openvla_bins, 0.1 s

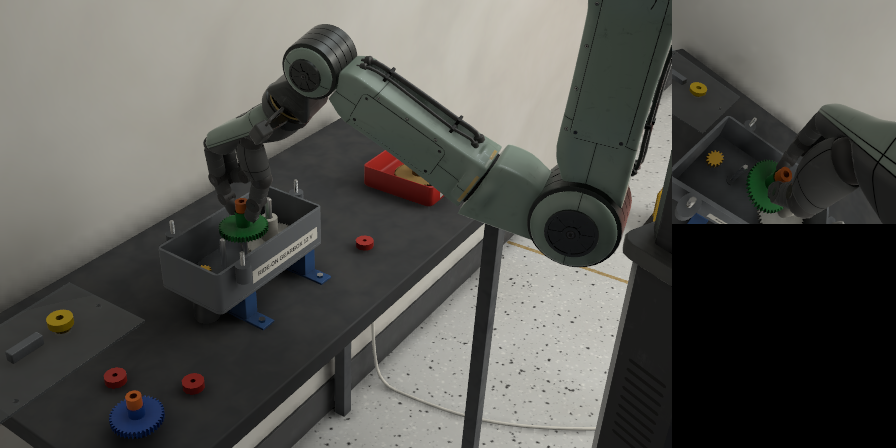R -128 -24 1153, 0 85 53, -80 -31 51, 4, tips 20 39 148, 21 72 150, 8 54 76, -13 52 68. Camera 1528, 0 -85 -53

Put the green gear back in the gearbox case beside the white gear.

128 133 131 128 128 128 0 128 128 128 128 128 128 128 128 128 128 128 128
